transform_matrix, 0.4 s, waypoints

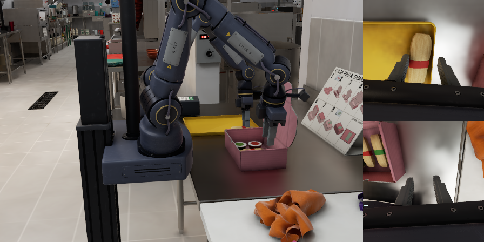R 383 -273 962, 0 26 -97, 1 -97 -26, 35. L 461 265 838, -2 -24 -97, -6 -97 24, 51. Base. Camera -1 -1405 1366, 10 95 -28, 99 -11 -2
right matrix: 1.000 0.010 -0.001 0.383 0.010 -0.966 0.259 -0.273 0.002 -0.259 -0.966 0.962; gripper: 0.035
left matrix: 0.998 -0.065 -0.017 0.461 -0.067 -0.968 -0.241 0.265 -0.001 0.241 -0.970 0.838; gripper: 0.051
base: 0.000 0.000 0.000

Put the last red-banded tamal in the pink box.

right matrix: 1.000 0.008 -0.001 0.383 0.008 -0.967 0.256 -0.273 0.001 -0.256 -0.967 0.962
left matrix: 0.998 -0.063 -0.013 0.460 -0.064 -0.969 -0.239 0.264 0.002 0.239 -0.971 0.825; gripper: 0.048
